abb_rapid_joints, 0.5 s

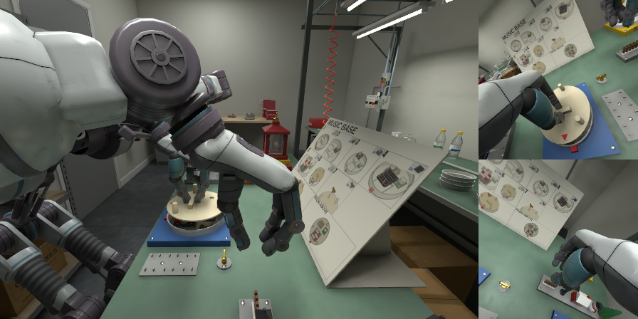R joints 152 64 -101 107 -96 67 -145, 772 -308 137, 1 0 -100, 98 19 1, 15, tips 22 40 154, 34 75 154, 9 76 154. L joints 147 17 -93 122 78 -102 123, 588 -99 78, 0 -1 -100, -93 -36 0, 0, tips 21 -44 153, 24 -70 154, 9 -55 79. Torso joints 280. Camera 792 -577 346, -16 94 -31, 98 17 1
T_ROB_R: MoveAbsJ [152.3,63.8,-101.1,107.2,-96.1,66.9,-145.1], vmax, fine, tool0;
T_ROB_R: g_MoveTo 15.0;
T_ROB_R: Set_thumb [21.5,40.2,153.7];
T_ROB_R: Set_index [33.8,75.1,154.2];
T_ROB_R: Set_middle [8.8,76.0,154.4];
T_ROB_L: MoveAbsJ [147.5,16.9,-93.4,121.6,78.1,-102.3,122.7], vmax, fine, tool0;
T_ROB_L: g_MoveTo 0.0;
T_ROB_L: Set_thumb [21.0,-43.7,152.7];
T_ROB_L: Set_index [24.4,-69.9,154.3];
T_ROB_L: Set_middle [8.8,-55.4,78.6];
Set_torso [280.5];

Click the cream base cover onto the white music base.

T_ROB_R: g_MoveTo 14.9;
T_ROB_R: Set_thumb [21.5,40.5,153.6];
T_ROB_R: Set_index [33.8,75.2,154.2];
T_ROB_R: Set_middle [8.6,75.4,154.9];
T_ROB_L: MoveAbsJ [146.1,16.1,-95.1,123.0,75.6,-102.7,126.0], vmax, fine, tool0;
T_ROB_L: Set_thumb [23.4,-62.9,146.2];
T_ROB_L: Set_index [27.2,-51.9,146.8];
T_ROB_L: Set_middle [8.8,-55.5,78.6];
